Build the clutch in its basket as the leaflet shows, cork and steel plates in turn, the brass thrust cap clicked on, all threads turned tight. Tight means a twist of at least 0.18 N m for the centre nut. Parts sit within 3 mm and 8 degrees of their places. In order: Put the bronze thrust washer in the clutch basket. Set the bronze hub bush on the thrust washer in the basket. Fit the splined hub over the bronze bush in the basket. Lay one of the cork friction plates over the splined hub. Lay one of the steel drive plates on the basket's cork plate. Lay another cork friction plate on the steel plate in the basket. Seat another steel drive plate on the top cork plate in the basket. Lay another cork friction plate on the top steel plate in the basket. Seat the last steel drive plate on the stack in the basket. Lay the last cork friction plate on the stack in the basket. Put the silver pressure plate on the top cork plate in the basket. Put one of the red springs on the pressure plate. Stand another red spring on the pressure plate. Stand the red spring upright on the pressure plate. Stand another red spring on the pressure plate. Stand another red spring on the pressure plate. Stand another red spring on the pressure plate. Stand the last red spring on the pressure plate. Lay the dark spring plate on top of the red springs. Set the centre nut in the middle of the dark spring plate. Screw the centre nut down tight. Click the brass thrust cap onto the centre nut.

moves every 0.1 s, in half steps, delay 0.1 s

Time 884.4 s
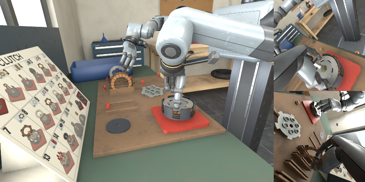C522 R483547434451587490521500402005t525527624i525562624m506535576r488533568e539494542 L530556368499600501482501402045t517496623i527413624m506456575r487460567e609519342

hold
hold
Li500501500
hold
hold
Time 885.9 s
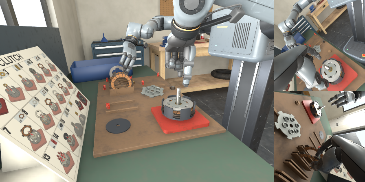C522 R483547434451587490521500402005t525527624i525562624m506535576r488533568e539494542 L532534359499600499512499401045t517495623i527412625m506456575r487460567e616508335

L511486433502430501500
L510488440502438501500
L506490452499448502500
L506492462499460502500
L505496474500472500500
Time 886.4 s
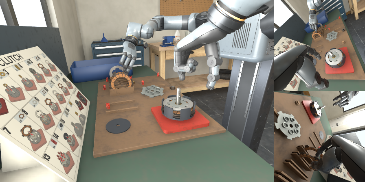C522 R483547434451587490521500402005t525527624i525562624m506535576r488533568e539494542 L535531343499600500563500423045t517495623i527412625m506456575r487460567e634505330

L503498482500482500500
L500498493
hold
hold
hold
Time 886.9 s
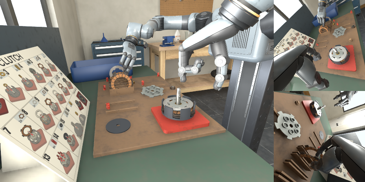C522 R483547434451587490521501402005t525527624i525562624m506535576r488533568e539494542 L535530338499600499577500436045t517495623i527412625m506456575r487460567e638503329

L499508522500492500500
L495518546500482500500
L489530574500470500500
L484538593500464500500
L485546599502464501500
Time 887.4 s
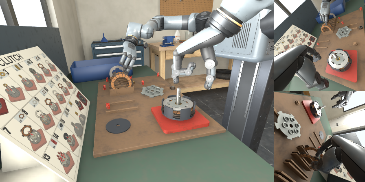C522 R483547434451587490521501402005t525527624i525562624m506535576r488533568e539494542 L534535350500600499586500449045t517495623i527412625m506456575r487460567e640504329

L486552588502468501500
L492558554502480501500
L497560520502492501500
L502556504
L501544498
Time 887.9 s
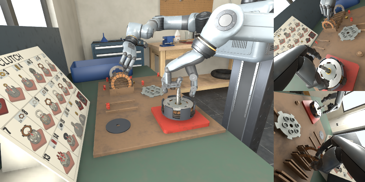C522 R483547434451587490521501402005t525527624i525562624m506535576r488533568e539494542 L531550365500600500594500467045t517495623i527412625m506456575r487460567e639510330

L500524500
hold
hold
hold
L501500498
L501504498
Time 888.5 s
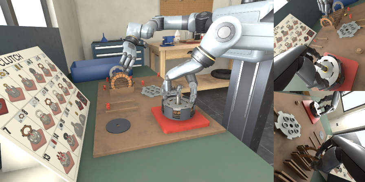C522 R483547434451587490521500402005t525527624i525562624m506535576r488533568e539494542 L531554365500600500594500467045t517495623i527412625m506456575r487460567e640513330

L500506500
L500506500500498500500
L500506500
L500506500
L500506500
